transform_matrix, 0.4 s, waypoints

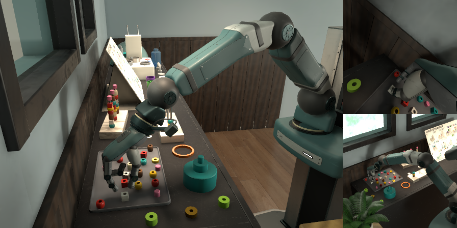R 747 146 46, 0 14 -99, 100 0 0, 10, tips 15 29 124, 15 65 125, 7 43 74. Base. Camera 802 690 454, -28 -88 -39, -95 31 0
matrix: 0.004 1.000 0.001 0.747 0.990 -0.004 0.138 0.146 0.138 0.000 -0.990 0.046; gripper: 0.010; thumb: 0.015 0.029 0.124; index: 0.015 0.065 0.125; middle: 0.007 0.043 0.074
base: 0.000 0.000 0.000

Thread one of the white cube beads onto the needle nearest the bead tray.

matrix: 0.004 1.000 0.001 0.746 0.990 -0.004 0.138 0.145 0.138 0.000 -0.990 0.023; thumb: 0.015 0.029 0.125
